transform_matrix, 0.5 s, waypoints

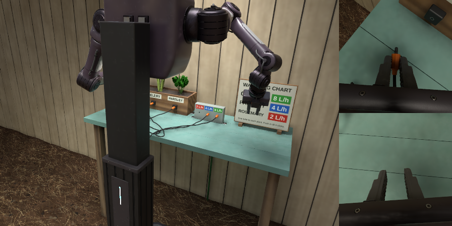R 385 -357 1020, 52 9 -85, 18 -98 0, 28. L 508 521 897, 43 28 -86, 53 -85 0, 13. Base. Camera -747 -494 1394, 83 43 -35, 47 -88 3
right matrix: 0.837 0.179 0.517 0.385 0.153 -0.984 0.093 -0.357 0.526 0.001 -0.851 1.020; gripper: 0.028
left matrix: 0.729 0.530 0.433 0.508 0.453 -0.848 0.275 0.521 0.513 -0.004 -0.858 0.897; gripper: 0.013
base: 0.000 0.000 0.000

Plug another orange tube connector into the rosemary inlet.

right matrix: 0.837 0.179 0.518 0.385 0.153 -0.984 0.094 -0.357 0.526 0.000 -0.850 1.020
left matrix: 0.844 0.183 0.505 0.539 0.155 -0.983 0.097 0.518 0.514 -0.003 -0.858 0.889; gripper: 0.000
